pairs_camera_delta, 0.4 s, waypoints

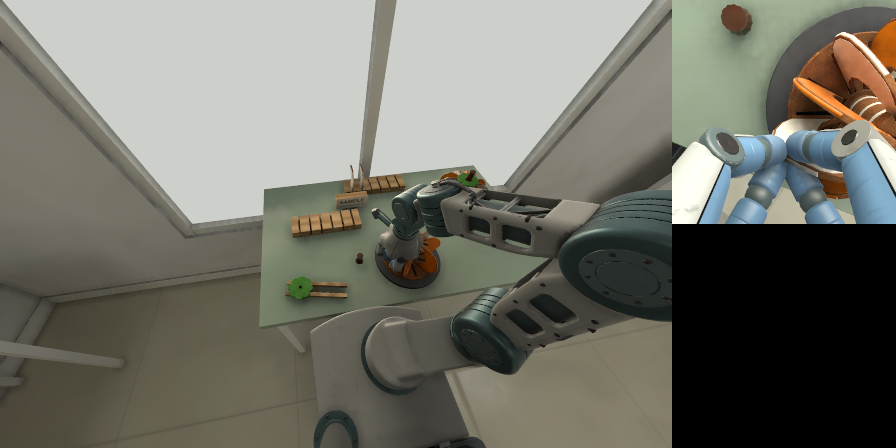R 177 105 680, 6 55 83, 99 6 -10, 5, tips 0 -10 158, 15 0 158, 0 14 158, -10 0 158. Base. Camera 725, 0 -60 -80

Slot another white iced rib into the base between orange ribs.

position x=+7 y=-1 z=+6 rotation rx=-1.0 ry=-0.4 rz=-2.6 grip=-5 thumb thumb_x=+0 thumb_y=+4 thumb_z=-2 index index_x=-5 index_y=+0 index_z=-2 middle middle_x=+0 middle_y=-6 middle_z=-3 ring ring_x=+6 ring_y=+0 ring_z=-3 | base forward=+0 left=+0 turn_left=+0.0
